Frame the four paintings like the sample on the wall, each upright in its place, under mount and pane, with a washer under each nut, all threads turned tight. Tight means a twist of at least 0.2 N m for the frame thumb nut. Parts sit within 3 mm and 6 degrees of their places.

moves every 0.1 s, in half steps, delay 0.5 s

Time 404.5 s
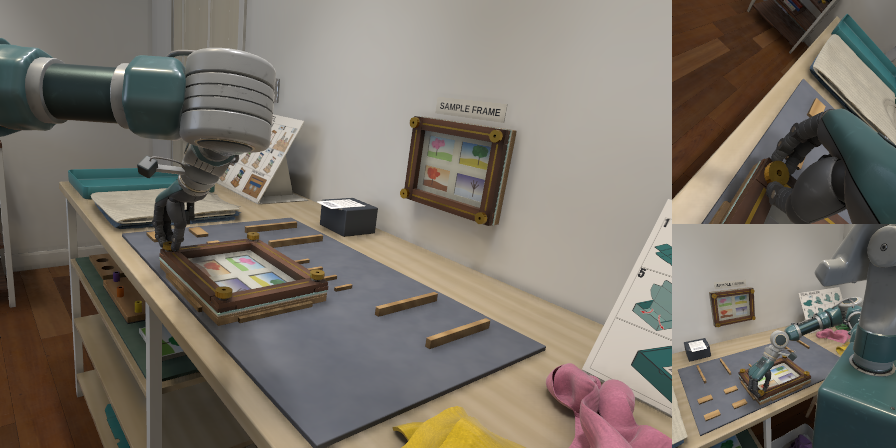C516 R428582476500600500430500571016t515533623i524565625m506562623r490540560l479540554e471507388

R496500500500538500500t506526489
R496500500500540500500r500502499
R497500499500540500500t509530487i497485495m500487495
R497498499500540500500t511533484i496483493m500486493
R497500499500540500500t512535482i496482493m500484492
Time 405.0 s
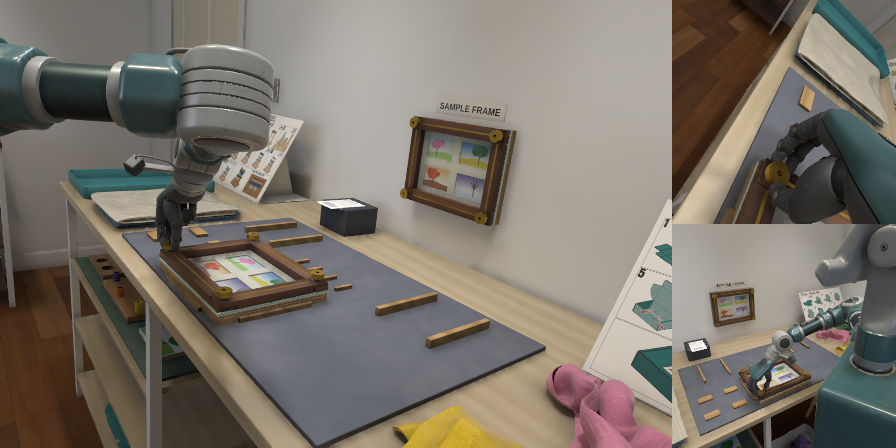C516 R427582475500600500445500584015t512533623i524564625m506562624r490541557l478541551e471507386

R497500499500540500500t513534483
R497498499500540500500i497483493
R496500500500540500500t514533484m498485493
R496500500500540500500t514532485i496484494e501500517
R493498499500536500500t515530486m499488495
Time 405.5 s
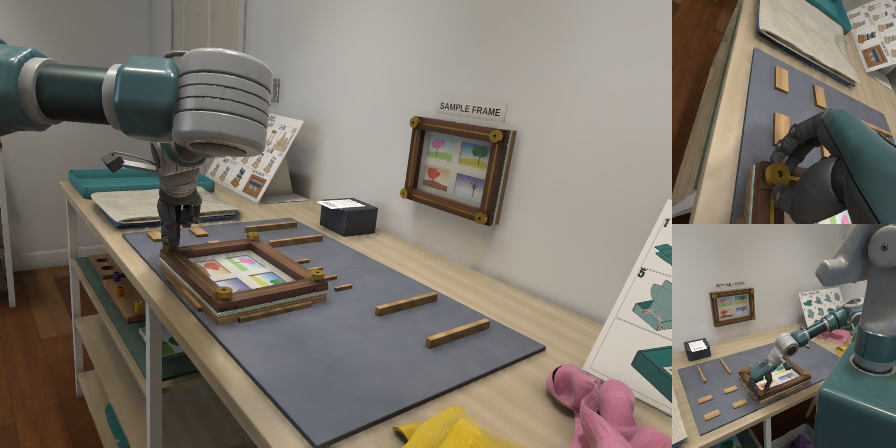C516 R427581475500600500476500597014t509534622i524563624m506563624r490543556l478542551e470508383

R494498501500524500500t515528487m501492497
Rt516527487m501493497
Rt516527488i497483494m501493497
Rt516526489i497484494m500494497
hold
